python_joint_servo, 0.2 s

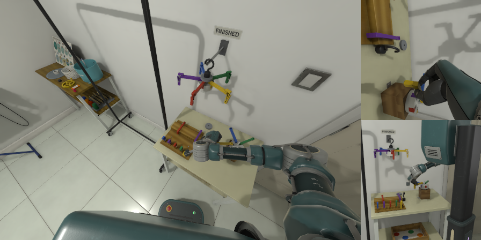R joints 56 36 -102 112 3 -103 66, 462 -161 156, 11 -67 -73, 99 11 4, 0, tips 15 36 124, 16 57 125, 7 45 62, -10 42 56, -22 42 51. Torso joints 840. Base. Camera 127 7 788, 60 8 -80, 13 -99 0
arm.servo_j([0.975, 0.632, -1.784, 1.955, 0.046, -1.805, 1.156])
arm.gripper.move(0.000)
arm.move_thumb(0.015, 0.036, 0.124)
arm.move_index(0.016, 0.057, 0.125)
arm.move_middle(0.007, 0.045, 0.062)
arm.move_ring(-0.010, 0.042, 0.056)
arm.move_little(-0.022, 0.042, 0.051)
torso.move(0.840)
base.move(0.000, 0.000, 0.000)

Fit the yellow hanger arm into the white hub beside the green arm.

arm.servo_j([0.955, 0.658, -1.718, 1.958, 0.108, -1.920, 1.206])
arm.move_thumb(0.017, 0.048, 0.120)
arm.move_index(0.018, 0.046, 0.121)
arm.move_middle(0.006, 0.045, 0.062)
